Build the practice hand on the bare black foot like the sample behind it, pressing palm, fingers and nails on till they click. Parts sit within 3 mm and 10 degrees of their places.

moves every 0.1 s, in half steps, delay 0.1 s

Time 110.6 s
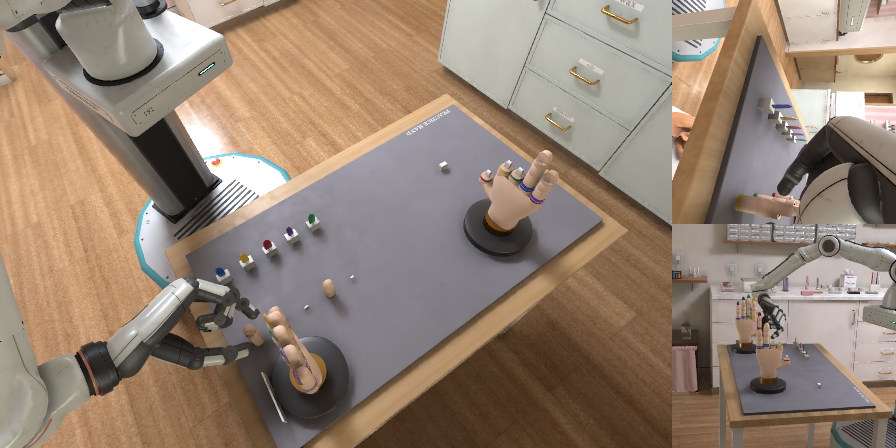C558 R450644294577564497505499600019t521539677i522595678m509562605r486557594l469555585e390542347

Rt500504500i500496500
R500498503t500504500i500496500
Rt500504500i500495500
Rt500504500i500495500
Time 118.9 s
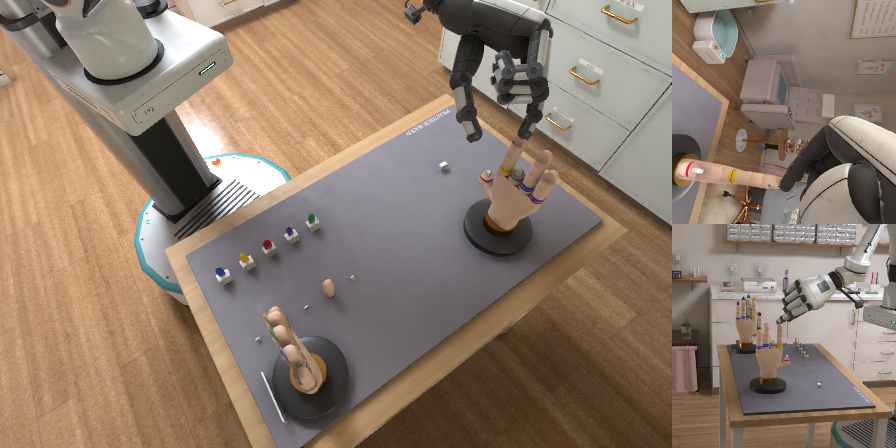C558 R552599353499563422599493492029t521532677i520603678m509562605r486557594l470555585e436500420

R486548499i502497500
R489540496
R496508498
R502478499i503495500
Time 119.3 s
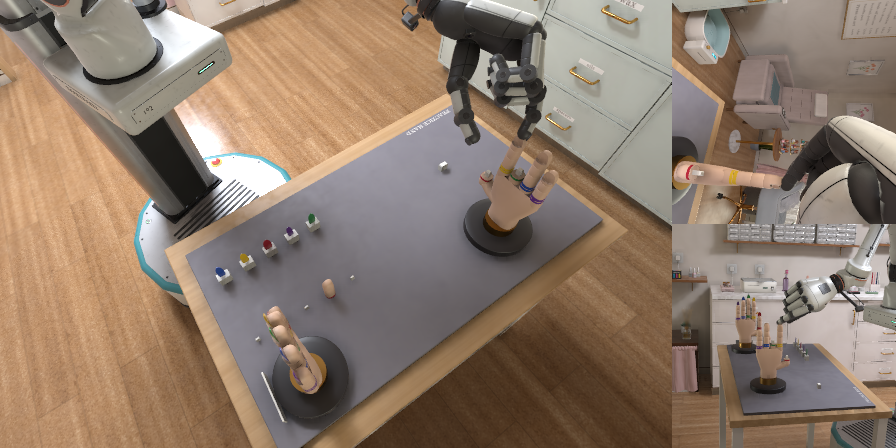C558 R552599354500562422599490492030t521532677i520604678m509561605r486557594l470555585e436500420

R502476499
R499484498
Ri499500500
R497494500i499501500
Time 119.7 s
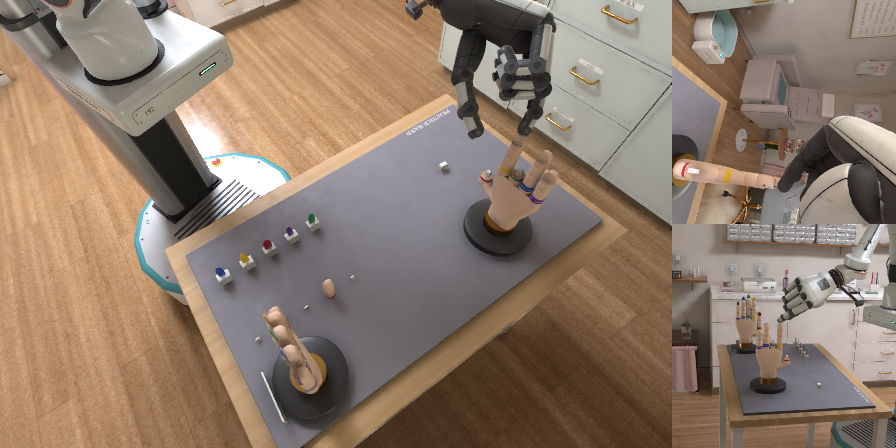C558 R552597353498563423600495492027t521532677i523599678m509561605r486557594l470555585e435499420

hold
Ri499501500
R493488498499502498500
R486478493499504496500
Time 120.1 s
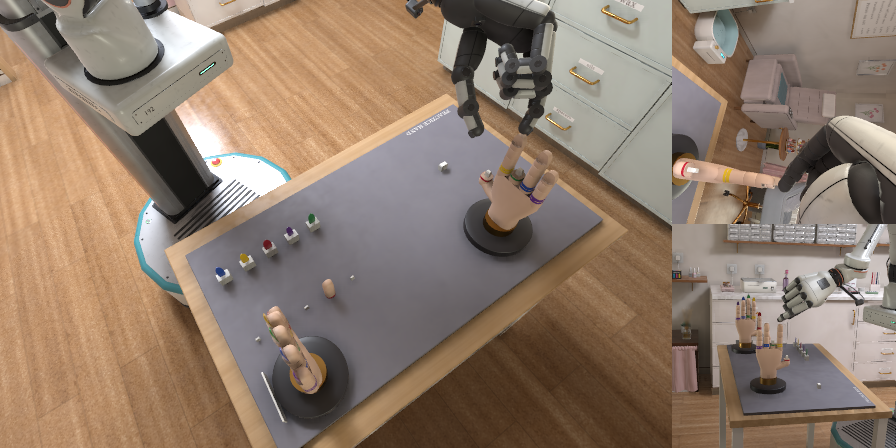C558 R552596354497563423600495492028t521532677i522601678m509561605r486557594l470555585e434499421

R467484484497510497500
R445498471496516498500
R430520460497518503500
R420532453498520504500
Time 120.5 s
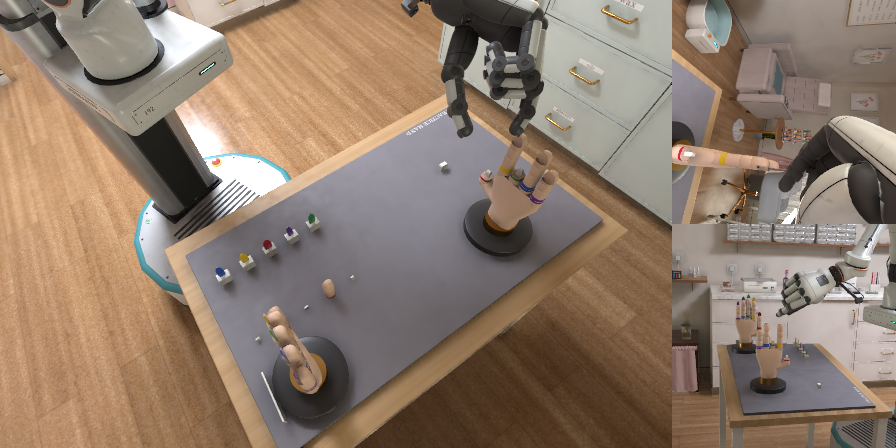C558 R545594350493562422599493485028t521532677i522601678m509562605r486557594l470555585e432497421

R414540453497522505500
R414542453497522505500
R414542453495522507500
R414542453495524507500
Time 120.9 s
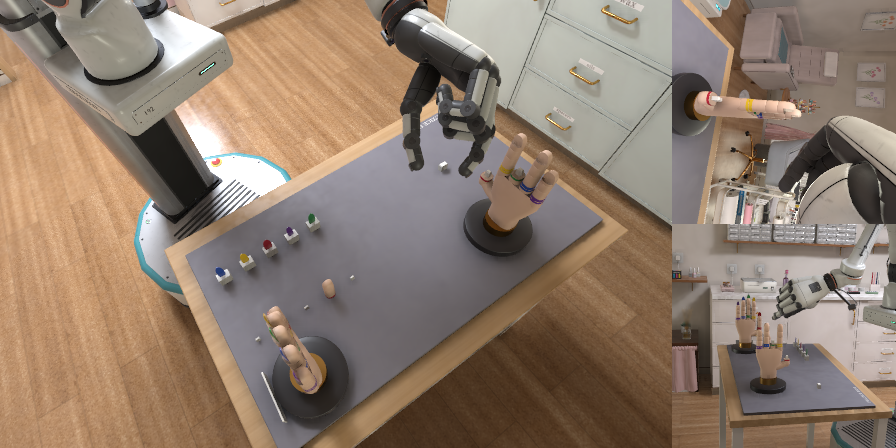C558 R525603338478560423595495469028t521532677i522601678m509562605r486557594l470555585e431496417

R414540453495524507500
R415540452495522507500
R415542452494522505500
R417542453494522505500
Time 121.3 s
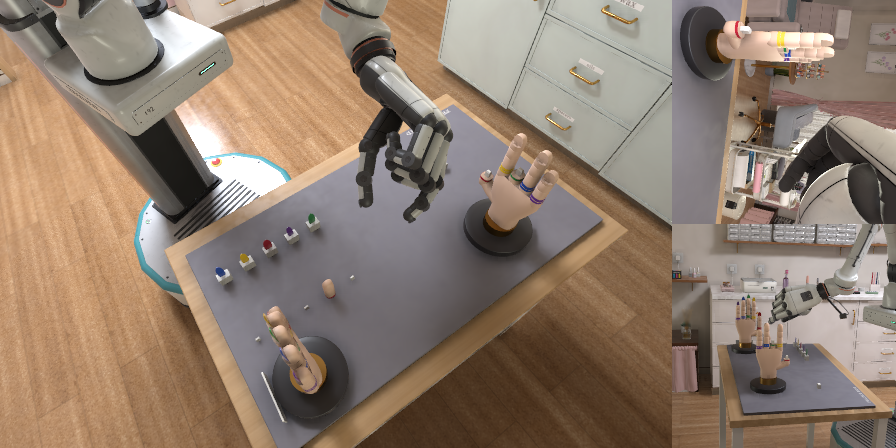C558 R505613328462556427588498453028t521532677i522601678m509562605r486557594l470555585e432499412

R414542453494522505500
R414542453494522505500
R417540453493522504500
R417542453493524504500
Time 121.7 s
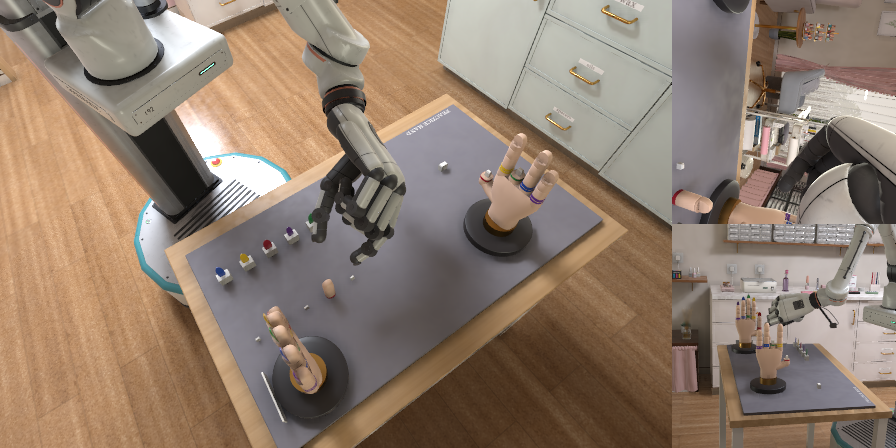C558 R486622317448552432579499439028t521532677i522601678m509562605r486557594l470555585e435504405

R422544456494522502500
R437542465494516502500
R459534477496510501500
R481526490
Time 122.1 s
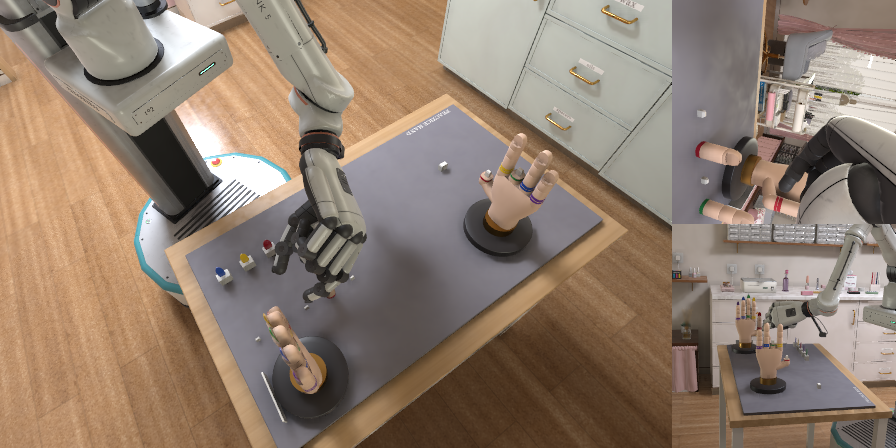C558 R470632309438549438569497428028t521532677i522601678m509562605r486557594l470555585e438510398

R493512498498502501500
hold
hold
hold
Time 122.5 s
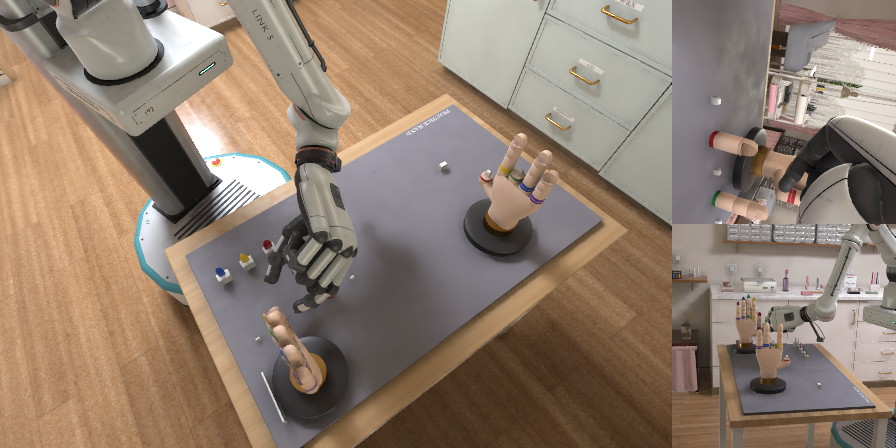C558 R469634308437548439568497427028t521532677i522601678m509562605r486557594l470555585e439512397

hold
R501500502
hold
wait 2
R489510491t500505500i500496500
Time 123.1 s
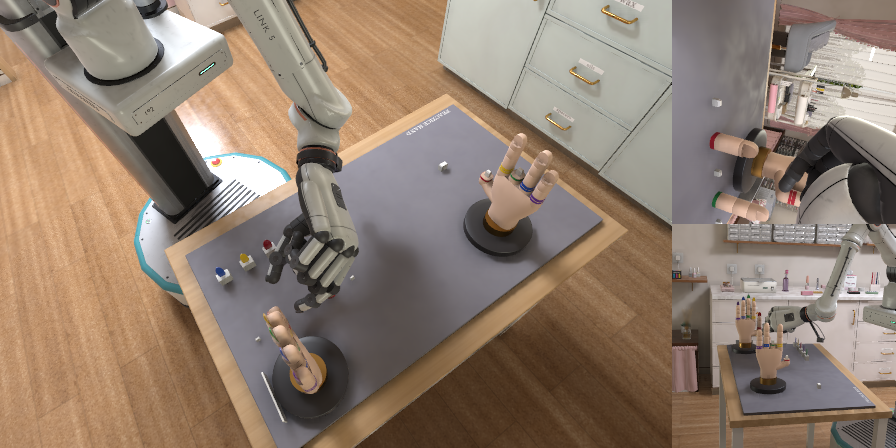C558 R469634308437548439568497427028t521532677i522601678m509561605r486557594l470555585e439512397

R481524482
R479530479t500505500i500496500
R481528482t500504500i500496500
R485520486500500497500t500504500i499496500
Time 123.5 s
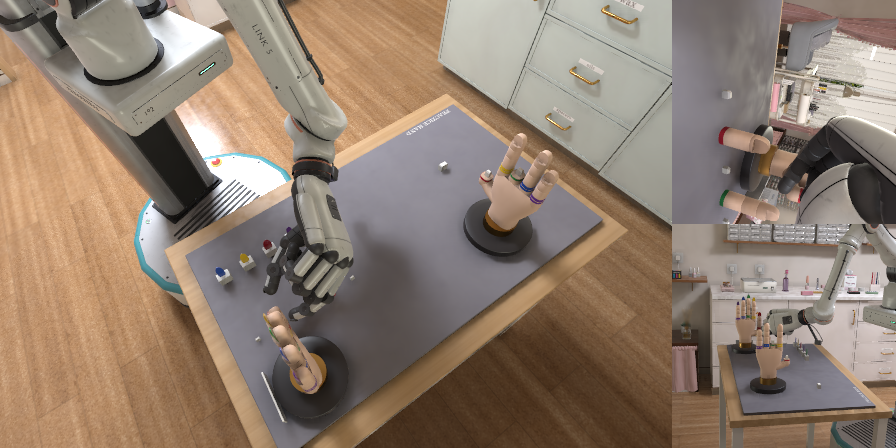C558 R466640305437548439568497427021t521537677i522598678m509561605r486557594l470555585e440516393

R489514488t500504500i499496500
R493508492t500504500i500495500
R495504497t500504500i500495500
R497500500t500504500i500495500
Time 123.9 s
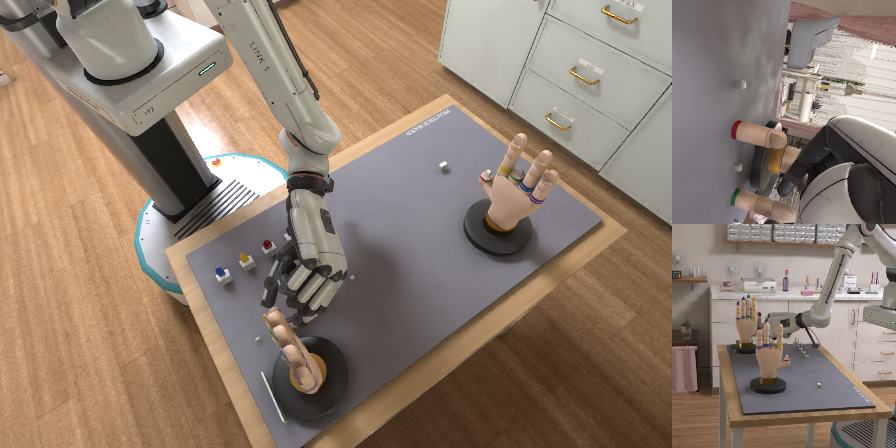C558 R464643302437548439568497427014t522542677i522593678m509561605r486557594l470555585e440518391

Rt500504500i500495500
Rt499504500i500495500
Rt499504500i500494500
Rt500504500i501494500
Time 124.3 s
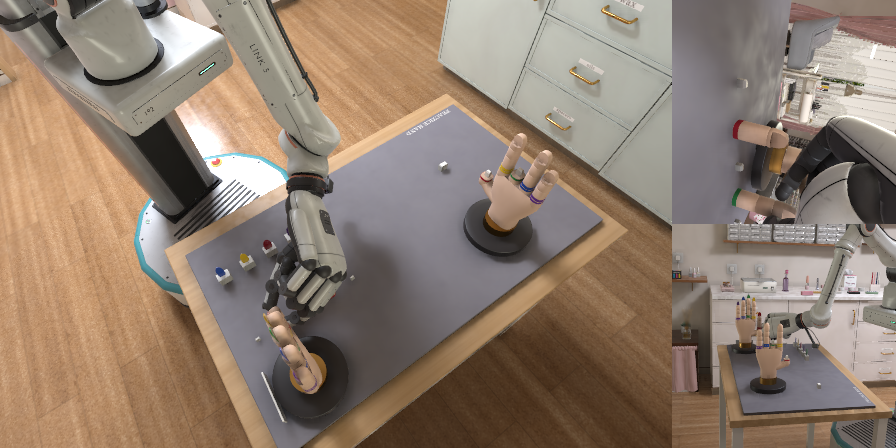C558 R464643302437548439568497427006t521547677i522587678m509561605r486557594l470555585e440518391

Rt500504500i500497500
Rt501506498i501493498m500500499r500500499l500500499
Rt501513496i502487495m500500496r500500496l500500496
R498496501t502518494i503481493m500499495l501500496
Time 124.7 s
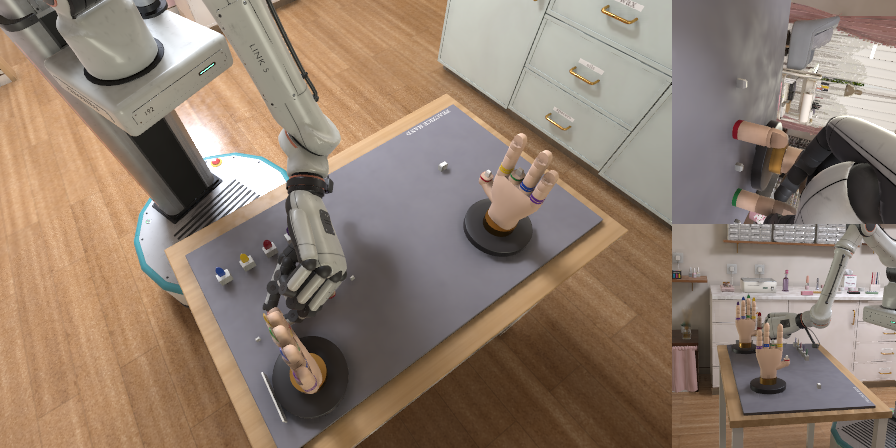C558 R464643302437548439568497427004t521548677i522585679m509562605r486557594l470555585e440518391

R498486501i503483494m500500495r500500496l501501496
R500472500t502520494i503483494m500500495r500500496l501501496
R510454502501496502500t502519494m500500496r500500496
R525442507505492503500m500500496r500501496l501501497
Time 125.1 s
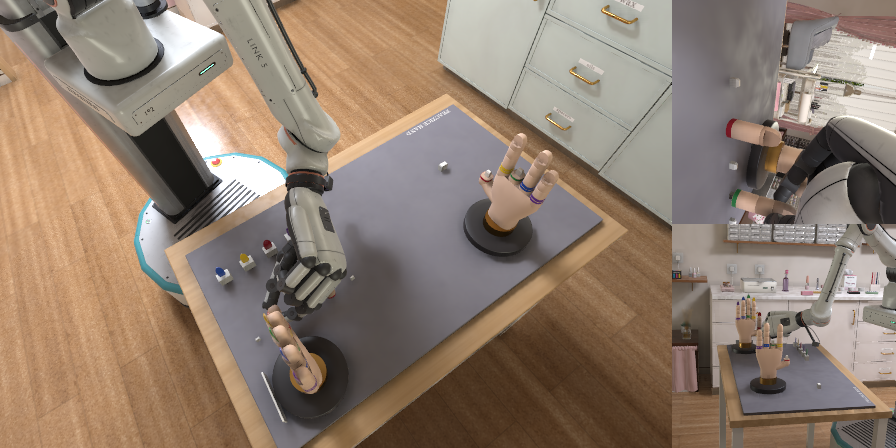C558 R464640302437548439568496427002t521549676i523583678m509562599r486557588l470556579e439516392

R550440515511484504500m500500496r500501496l500501497
R568444520515476505500
R578446525515470505500m500500496r499501496l500501497
R582446527515468505500m500500496l500501497
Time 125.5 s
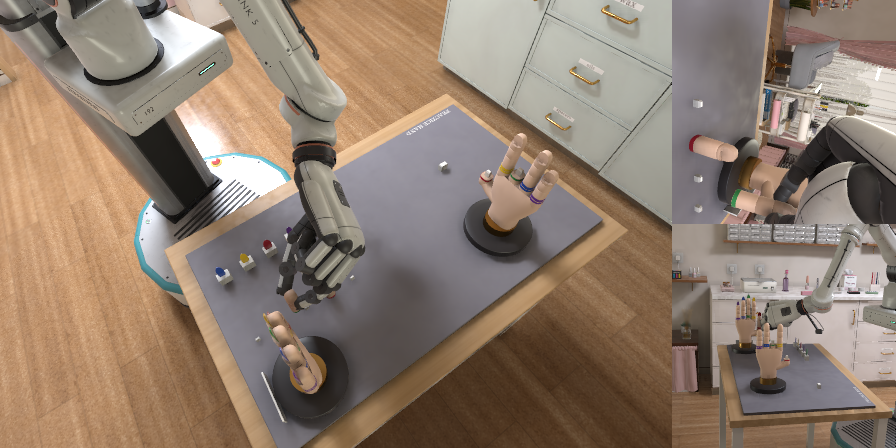C558 R477627306445551434578505438002t521549676i523583678m509562594r487558583l470557575e432504399

R580448528515468505500
R579450527517468504500m500501497r500502499l500501499
R576452526515466502500
R573454526514466501500
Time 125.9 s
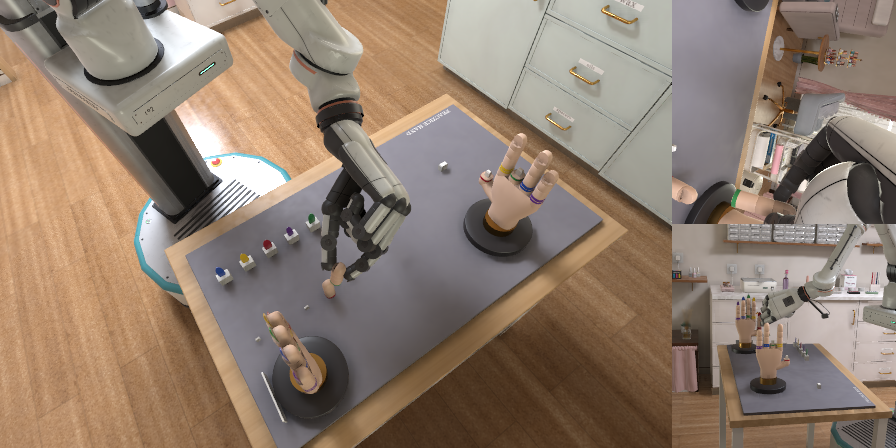C558 R496616312460556428591515461003t521549676i523583678m509563590r486559580l469559573e427498405

R572456528514466501500m500501499r499502499
R572456528514464498500
R566460527513464497500
R563462527510464496500
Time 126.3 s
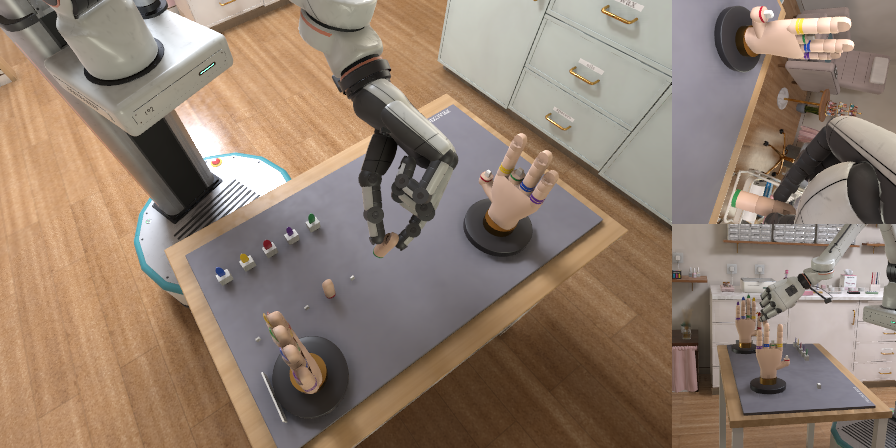C558 R514607318479563425597519488003t521549676i523583678m509564589r485561580l469559573e423494407

R562466528509464495500
R560468530508464493500
R552472529506468492500
R546478526504470489500
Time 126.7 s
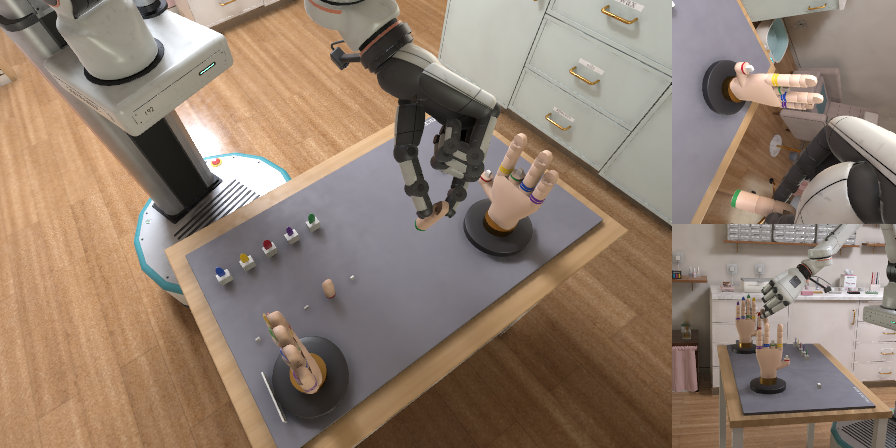C558 R527600324498566425598517512003t521549676i523583678m509564589r485561580l469559573e422493407

R545482527501470489500
R546484531499468487500
R550488536497466484500
R551492537494468481500
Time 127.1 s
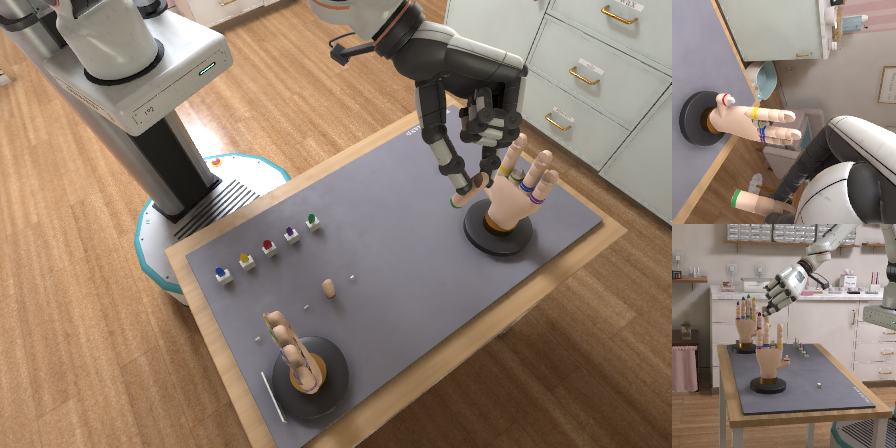C558 R541595332523565428592509537003t521549676i523583678m509564589r485561580l469559573e421493407

R552494542492468478500
R549496544490468477500
R542506543490472479500
R536514538491478481500
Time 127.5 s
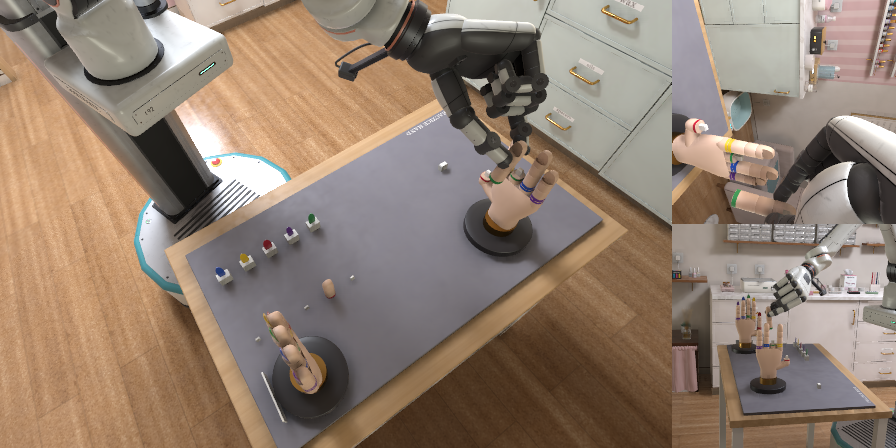C558 R553593340546556431583500555003t521549676i523583678m509564589r485561580l469559573e424495406

R525520529492484485500t503519494
R510522515495492491500
R501518504
hold
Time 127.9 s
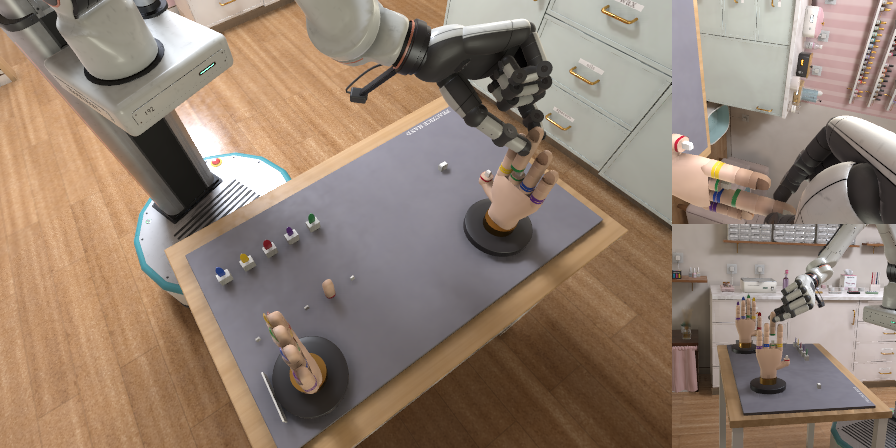C558 R560597347559547434576496565003t522549676i523583678m509564589r485561580l469559573e429499404

hold
hold
hold
R504500505
R509502508
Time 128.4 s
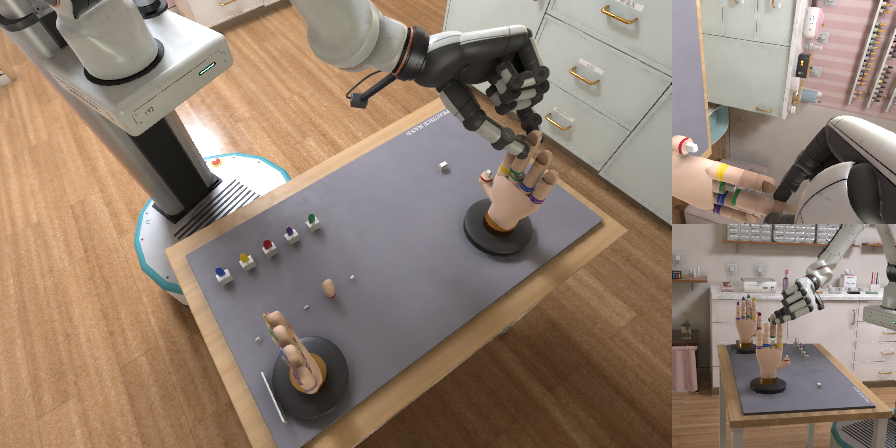C558 R560598347559547434576496565003t522549676i523583678m509564589r485561580l469559573e429499404

R509502508498500501500
R505498506
R503496503
R500498503
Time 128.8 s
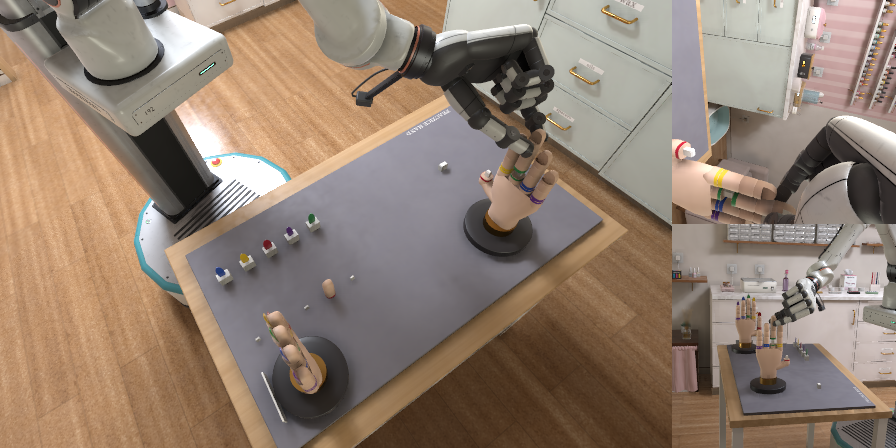C558 R562599348559547434576496565003t522549676i523583678m509564589r485561580l469559573e430500404

R498502501
R498504501
R497506500
R497508500
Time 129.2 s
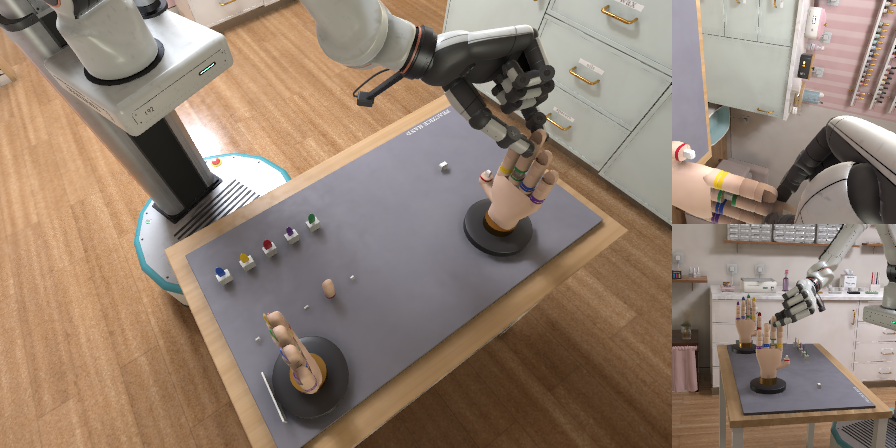C558 R562599348559547434576496565003t522549676i523583678m509564589r485561580l469559573e431501404

hold
R497500500
hold
hold
hold
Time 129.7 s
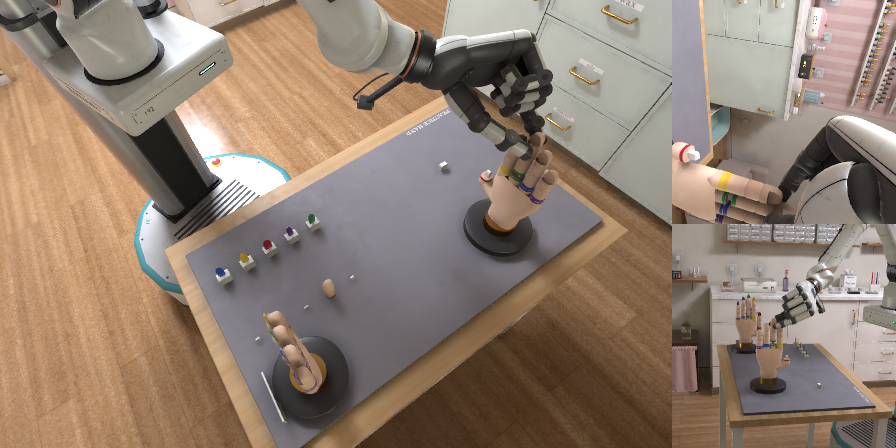C558 R562601348559547434576496565003t522549676i523583678m509564589r485561580l469559573e431501404

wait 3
R496500498t502510497i501491497
R496504498t500499500i500499500
R497506500i500501500
R498504501t500499500i500502500
Rt500499500i500502500
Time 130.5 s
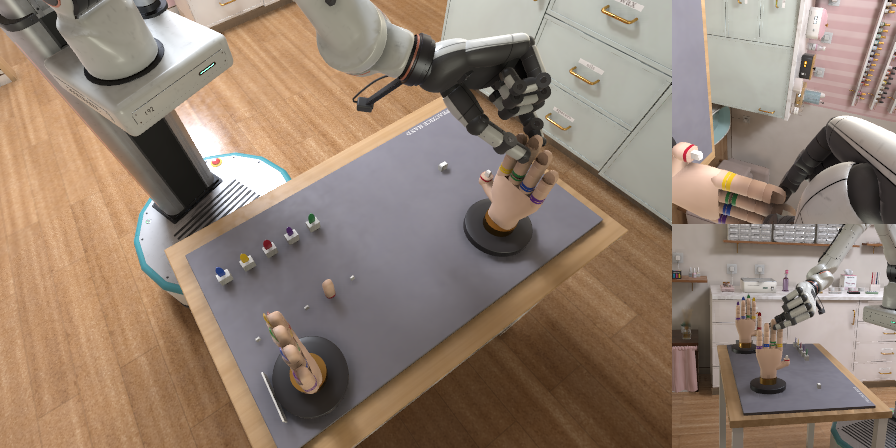C558 R562602348559547434576496565006t522547677i523584678m509564589r485561580l469559573e431501404

Rt500498500i500502500
R497494500t500492500i499508500m500498506r500497504l501498503
R497488500t500487500i499513500m500499506r501496505l501497505
R497474497t500488500i499513500m500499511r500498509l501497508
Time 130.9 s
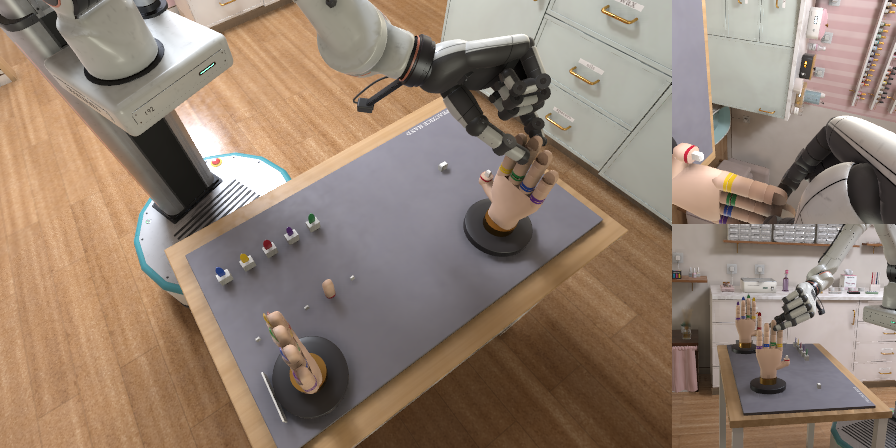C558 R562602348559547434576496565013t522542677i522590678m509563592r486559582l469558574e431501404

R496462493m500500507r500499505
R491458487m500501506r500500503l501499505
R483464483m500500503r500500503
R473478478m500500503r500500503l500500503
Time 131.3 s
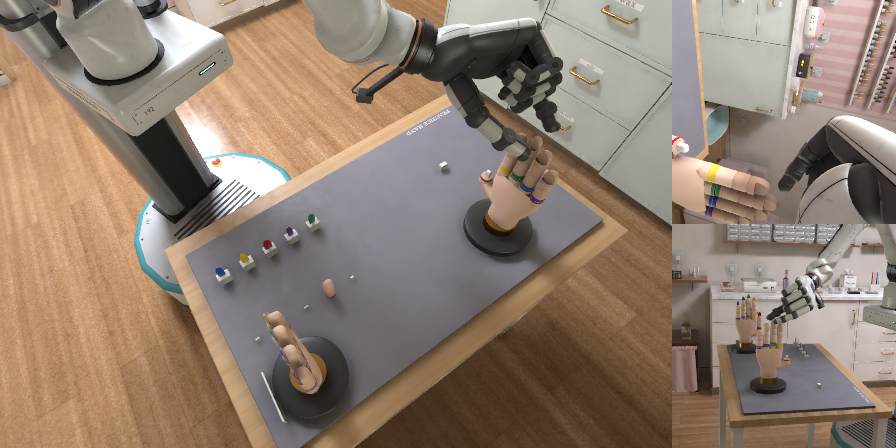C558 R561594346559547434576496565028t521532677i522601678m509563601r486557589l470555582e427498405

R469490477m500500503r500500503l500500502
R477504483m500500503r500500503
R489512491l501500501
R493524495
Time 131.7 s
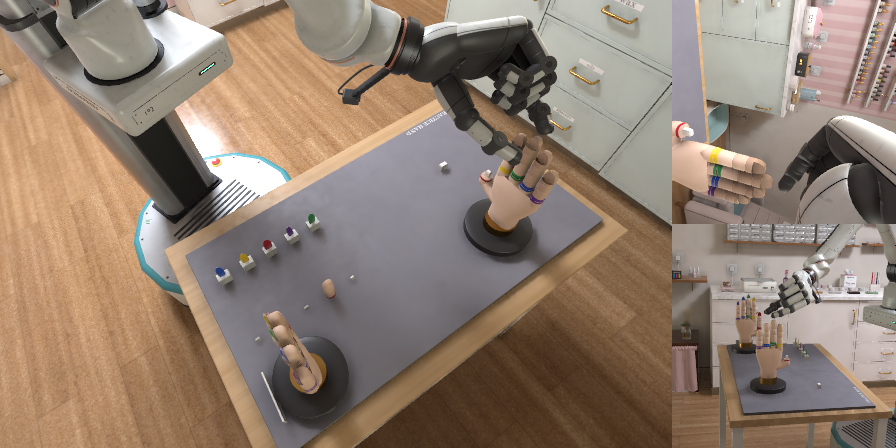C558 R556593342559547434576496565028t521532677i522601678m509562604r486557592l469555584e425497403

R493532498
R490540501
R489550499
R489550499
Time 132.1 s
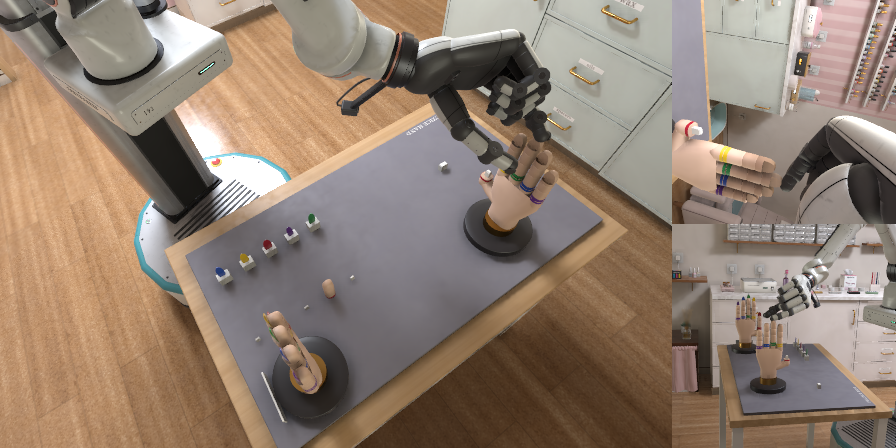C558 R556596342561545434575494565030t521532677i520603678m509562605r486557593l470555585e427499401

R493542501i502497500
R500510503i503495500
R504480505i503494500
R504476502
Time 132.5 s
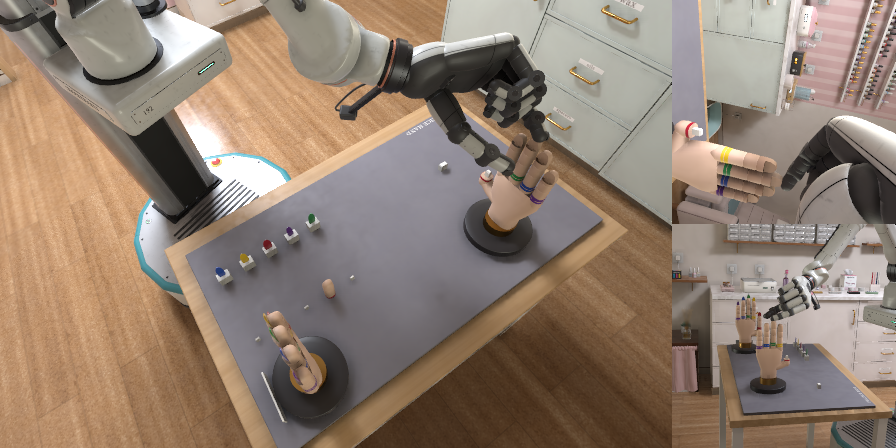C558 R555596342560546435576493565029t521532677i520603678m509562605r486557593l470555585e426498402

R501482502i502496500
R498492501497500503500i499500500
Ri499502500
R496498501
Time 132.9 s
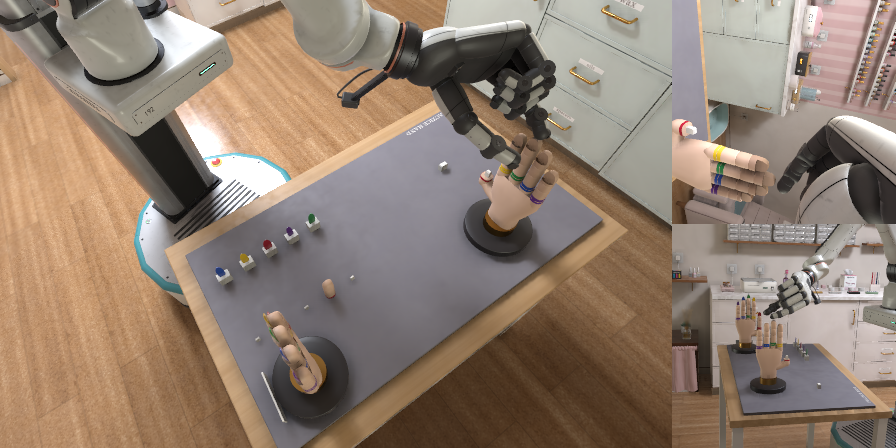C558 R556593342559546434576497565027t521532677i522599678m509562605r486557593l470555585e425497403

R494498500
R489498496504504502500
R479500492508508506500
R464502486514514509500
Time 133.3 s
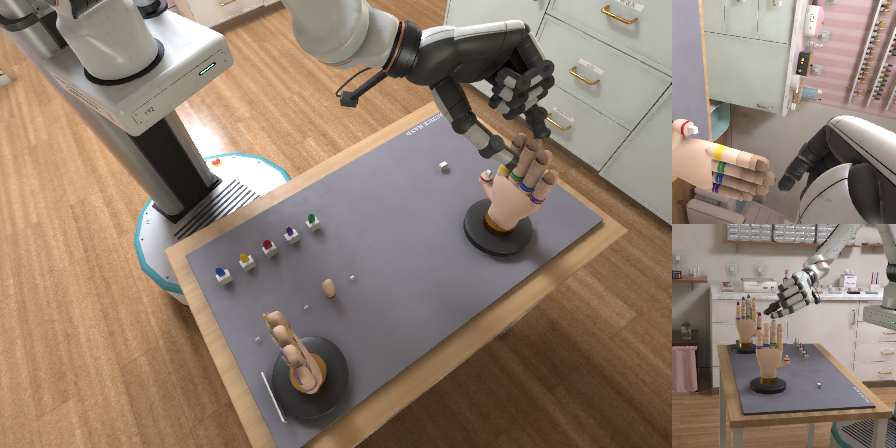C558 R555594341557549434577497563028t522532677i522601678m509562605r486557593l470555585e424496404

R452504481519522513500
R446504481520526514500
R445506479519528515500
R443506478517530514500
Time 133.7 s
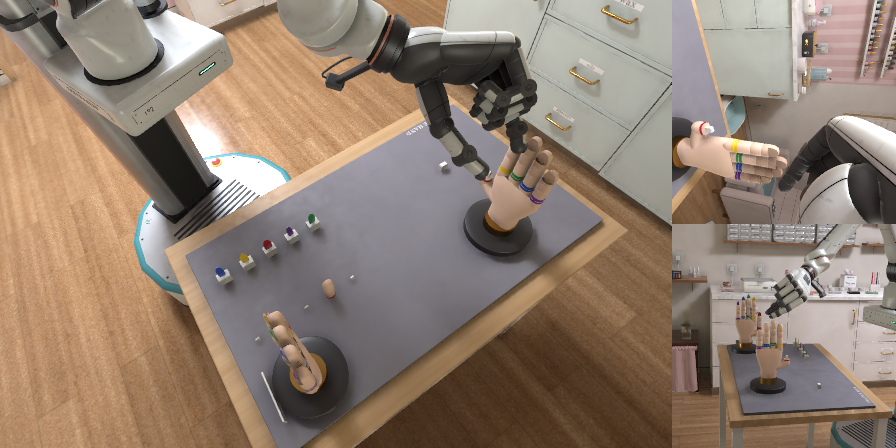C558 R545596338543561433585496552028t522532677i522601678m509562605r486557593l470555585e420493405

R445506476517530514500
R446508478515530514500
R448508479512532511500
R449510481511534509500
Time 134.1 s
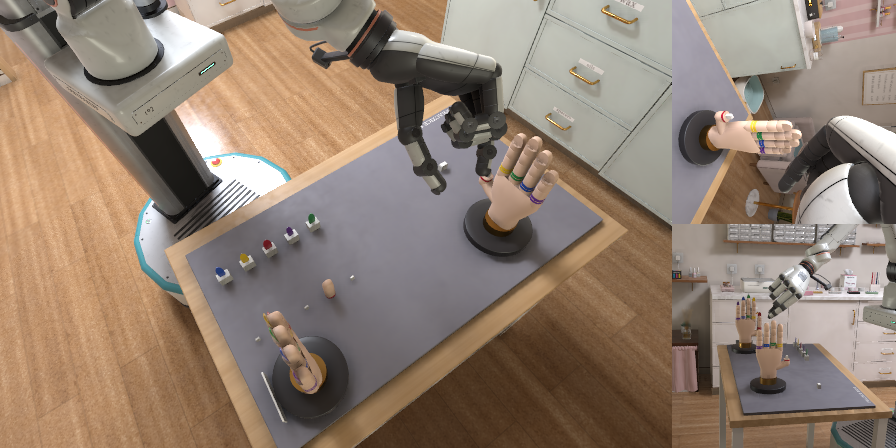C558 R532598333522573435595500531028t521532677i522601678m509562605r486557593l470555585e417490407

R448512479509534508500
R449520481508534509500
R452526481505536509500
R454534481504538507500
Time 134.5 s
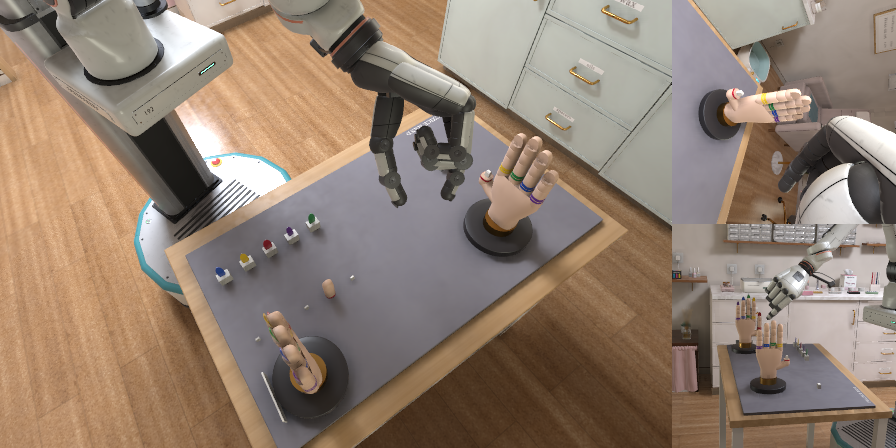C558 R519603328498579439600505503028t522532677i522601678m509562605r486557593l470555585e416490408

R457538482502536506500
R456542483500536506500
R457542484498536504500
R457544484497536503500
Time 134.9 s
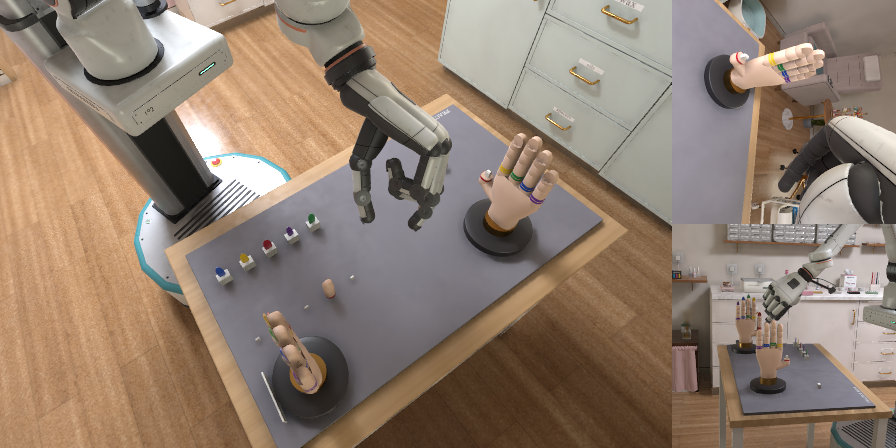C558 R509611324481580443597508479028t522532677i522601678m509562605r486557593l470555585e419491407

R456544483494536502500
R454546484493534501500
R451546484490534501500
R451546484489534499500
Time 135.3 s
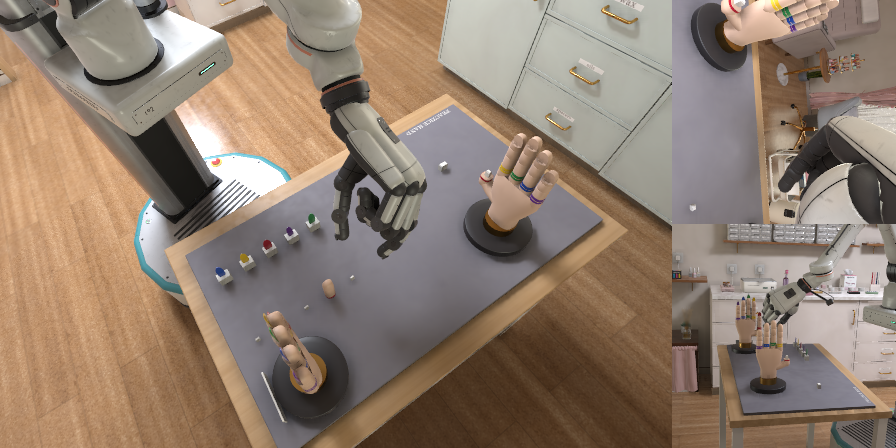C558 R498622320464579450586508450028t522532677i522601678m509562605r486557593l470555585e426497404

R451548484487534498500
R454550484485530498500
R461550486485524498500
R473544494490514498500
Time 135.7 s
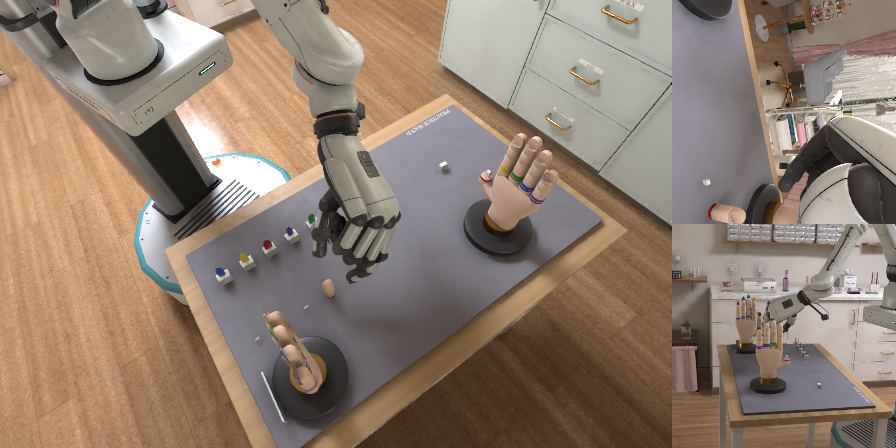C558 R488631317455576453573501432028t521532677i522601678m509562605r486557593l470555585e431502401

R486532499494506500500
R493516501
hold
R498500501
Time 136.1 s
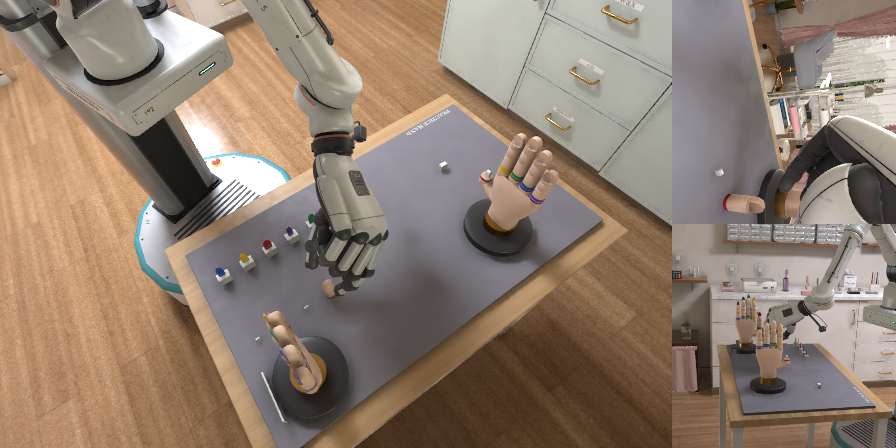C558 R485638315452574452568497427028t522532677i522601678m509562605r486557593l470555585e435507399

hold
hold
hold
R499516498t500506500i500495500
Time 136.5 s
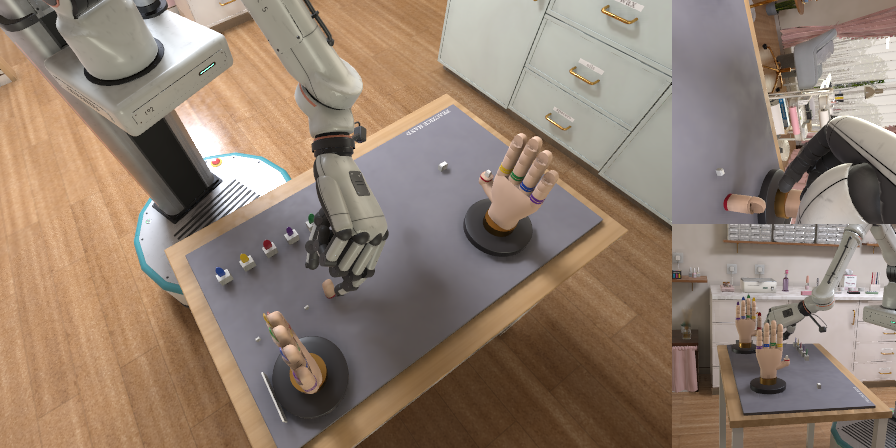C558 R485638316452574452568497427028t522532677i522601678m509562605r486557593l470555585e435507399

R500534497502502499500
R500540497i500495500
R500534500500500500500t499505500i499495500
R498526501i499495500
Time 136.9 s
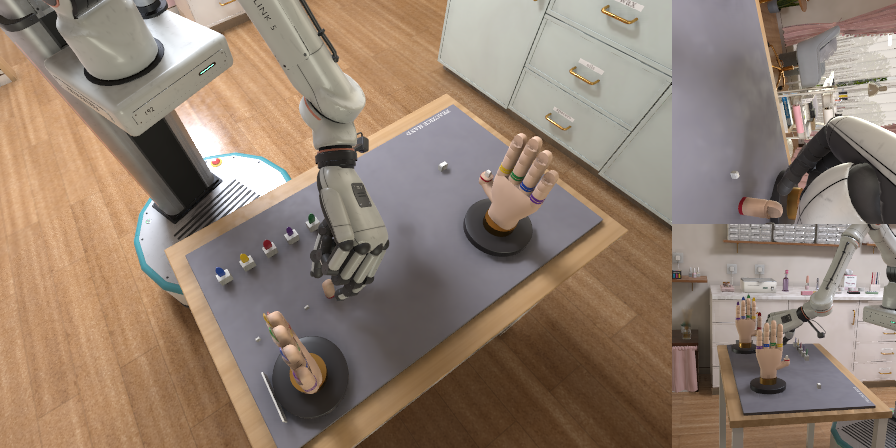C558 R485646315452574453567497426019t521538677i522595678m509562605r486557593l470555585e439512397

R498514501t500504500i500494500
R498504501t500505500i500494500
Ri500494500
Rt500505500i500494500
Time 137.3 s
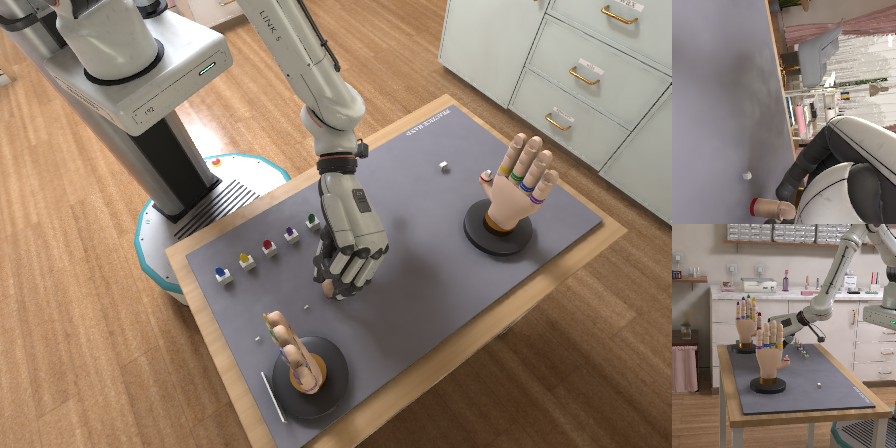C558 R485648315452574453568497426009t521544677i522588678m509562605r486557593l470555585e440513397

Rt500505500i501494500
Rt500505500i501494500
Rt501503499i501496499
Rt501510497i502489496m500500497r500500497l500501497
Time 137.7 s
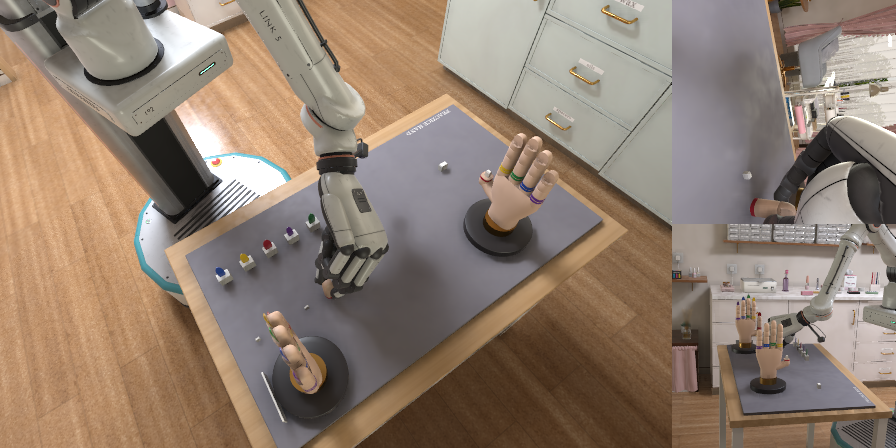C558 R485648315452574453568497426005t521547677i522584679m509562605r486557593l470555585e440513397

Rt502517494i503483493m500499495r500500496l501500496
Rt502519493i503482493r500500496l501501496
Rt502519494i503482494m500500495r500500496l501501496
Rm500500495r500500496l501501496
